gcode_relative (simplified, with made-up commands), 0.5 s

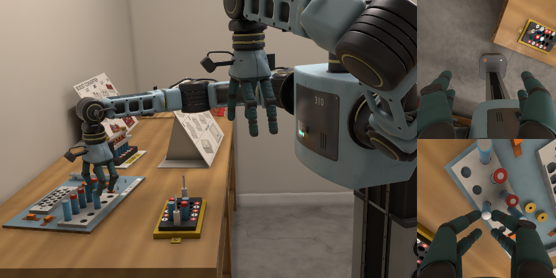R 606 -318 935, 0 0 -100, 51 -86 0, 16, tips 19 -16 131, 19 16 131, -19 15 131, -19 -16 131. L 308 102 1187, 0 0 -100, 0 -100 0, 112, tips 19 66 131, 19 -66 131, -19 -66 131, -19 66 131. Base. Camera 586 878 1390, -23 -93 -28, -97 26 -5

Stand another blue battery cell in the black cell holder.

T1 G91 G1 X-0.5 Y-0.3 Z8.0 A0.0 B0.0 C0.0 S0.6
T1 M100 (thumb) 0.0 8.5 -4.0
T1 M100 (index) 0.0 -12.7 -6.8
T1 M100 (middle) 0.0 -12.7 -6.1
T1 M100 (ring) 0.0 14.0 -6.5
